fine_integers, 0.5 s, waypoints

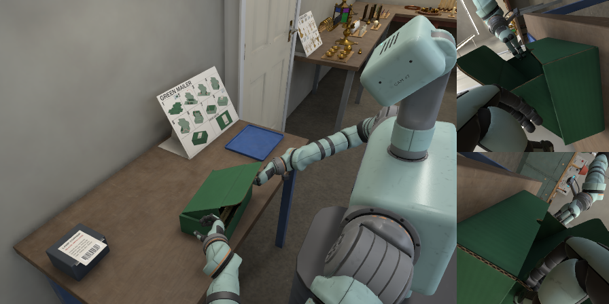R 454 -164 98, 94 19 -30, -17 98 9, 0, tips 13 24 103, 17 33 102, 4 34 103. L 456 108 114, 87 -12 -47, 5 99 -15, 22, tips 13 -22 104, 18 -56 106, 4 -57 105. Base. Camera 105 578 804, 39 -71 -58, -88 -48 0
45412,-16407,9791,-928,18756,2019,0,1306,2413,10322,1692,3303,10192,398,3417,10261,45638,10820,11416,-389,20667,-1921,2153,1285,-2240,10444,1766,-5637,10575,352,-5667,10516,0,0,0

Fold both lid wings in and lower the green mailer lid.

45467,-16387,9726,-915,18787,2053,0,1880,5924,8516,1277,1199,8664,493,2432,9576,55731,9002,11180,343,23241,-3713,2182,1309,-2237,10429,1762,-5572,10557,357,-5629,10517,9,-3,2
